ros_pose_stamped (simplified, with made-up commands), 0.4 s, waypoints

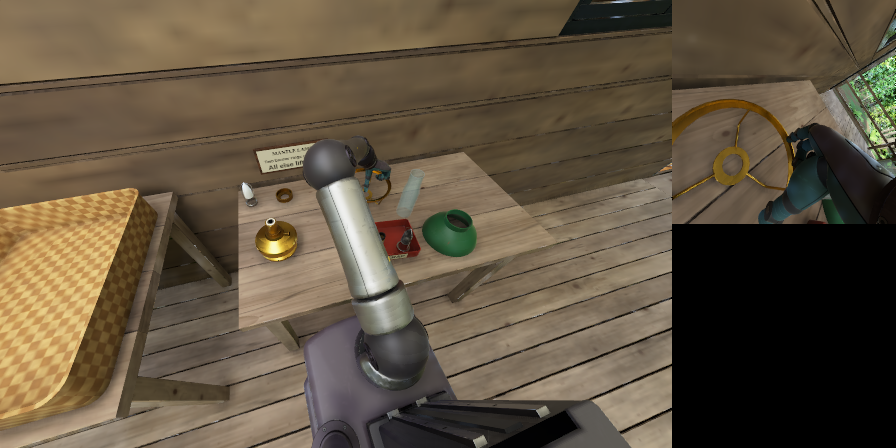R 645 -235 98, -13 -5 -99, 39 -92 0, 72, tips 15 -12 123, 16 106 124, 5 44 79, -10 40 66, -22 39 60. Base. Head -17 52. Camera 15 131 730, 59 -18 -79, -29 -96 0
pose: {position: {x: 0.6447, y: -0.2352, z: 0.0978}, orientation: {x: 0.977, y: 0.200, z: -0.068, w: 0.013}}
gripper: {position: 0.0717}
thumb: {thumb_x: 0.0148, thumb_y: -0.0121, thumb_z: 0.1229}
index: {index_x: 0.0162, index_y: 0.1055, index_z: 0.1236}
middle: {middle_x: 0.0054, middle_y: 0.0437, middle_z: 0.0789}
ring: {ring_x: -0.0099, ring_y: 0.0400, ring_z: 0.0661}
little: {little_x: -0.0216, little_y: 0.0386, little_z: 0.0597}
base: {forward: 0.0000, left: 0.0000, turn_left: 0.000}
head: {pan: -0.296, tilt: 0.906}

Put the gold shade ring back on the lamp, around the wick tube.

pose: {position: {x: 0.6443, y: -0.2353, z: 0.0963}, orientation: {x: 0.977, y: 0.200, z: -0.068, w: 0.013}}
gripper: {position: 0.0653}
thumb: {thumb_x: 0.0152, thumb_y: -0.0045, thumb_z: 0.1233}
index: {index_x: 0.0152, index_y: 0.0970, index_z: 0.1236}
middle: {middle_x: 0.0063, middle_y: 0.0431, middle_z: 0.0743}
ring: {ring_x: -0.0100, ring_y: 0.0403, ring_z: 0.0658}
little: {little_x: -0.0214, little_y: 0.0386, little_z: 0.0598}
head: {pan: -0.295, tilt: 0.905}
